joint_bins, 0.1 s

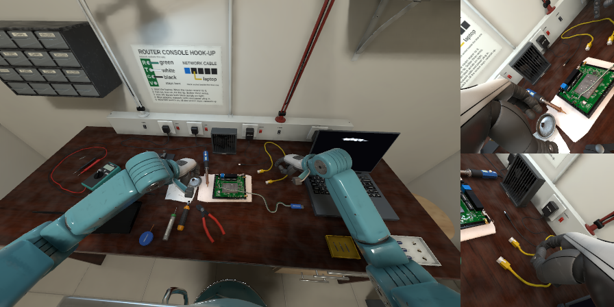R joints 28 22 -19 107 25 -80 7, 525 -198 835, 0 -1 -100, 95 31 0, 0, tips 33 78 94, 29 110 121, 5 40 64. L joints 34 37 -41 131 23 -92 45, 441 158 883, 0 0 -100, -99 17 0, 50, tips 15 -14 125, 21 -79 125, 4 -79 125. Torso joints 288. Base. Head 3 47. Camera 156 6 1344, 68 4 -73, 6 -100 0

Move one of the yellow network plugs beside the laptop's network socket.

129 127 127 128 127 127 128 0 128 128 128 128 128 128 128 128 128 127 129 129 128 129 130 128 134 128 128 128 128 128 128 128 128 128 128 132 135 128 128 128
